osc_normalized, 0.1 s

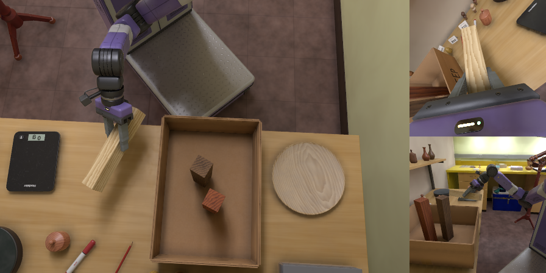R 465 -537 943, 51 -46 -73, -86 -36 -37, 48. Camera 818 -466 1925, -20 15 -97, 62 78 -1

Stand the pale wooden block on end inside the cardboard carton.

[0.056, 0.075, 0.074, 0.084, -0.070, -0.042, 0.32]
